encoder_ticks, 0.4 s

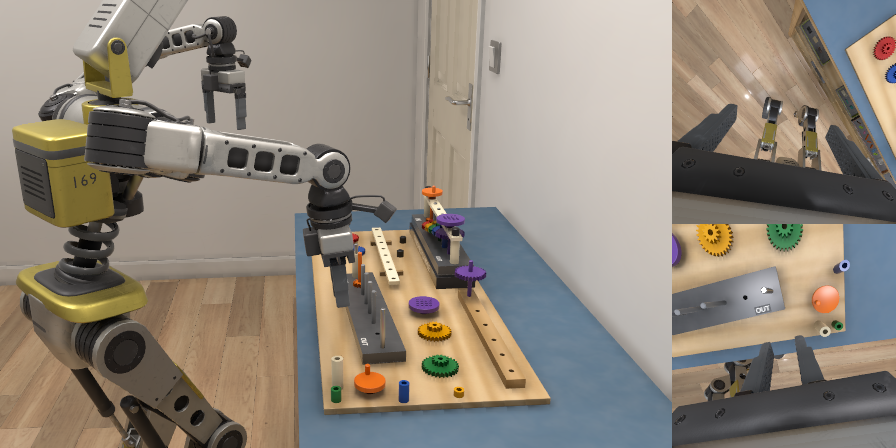R joints 69 143 -83 124 -81 70 19, 116 -539 140, 9 -6 -99, -62 -79 -1, 28. L joints 114 35 -86 104 -67 102 -108, 387 116 290, 0 0 -100, 0 -100 0, 110. Torso joints 377. Base. Camera -598 -1260 610, 66 67 -33, 71 -70 -1
2835,3678,1104,3463,1126,2845,2268,28,3341,2448,1066,3233,1290,3203,821,110,377,0,0,2048

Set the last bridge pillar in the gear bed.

2868,3702,996,3365,1108,2810,2128,28,3340,2448,1066,3234,1289,3203,821,110,377,0,0,2048
